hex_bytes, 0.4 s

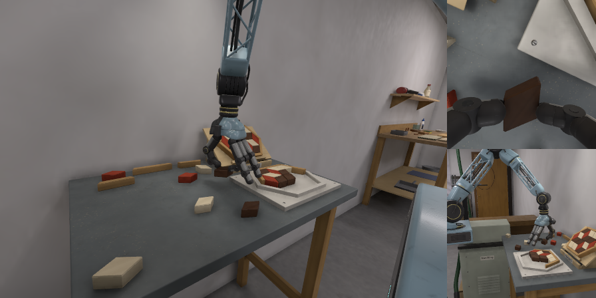R 19 231 652, 0 100 1, 85 1 -52, 31, tips 0 -29 158, 30 109 169, 0 25 160, -30 106 171. Base. Camera 295, 2 24 97, 100 -7 0

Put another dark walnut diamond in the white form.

BCDB157608037FA50FE588008008008007AE835800800800800800800800800800
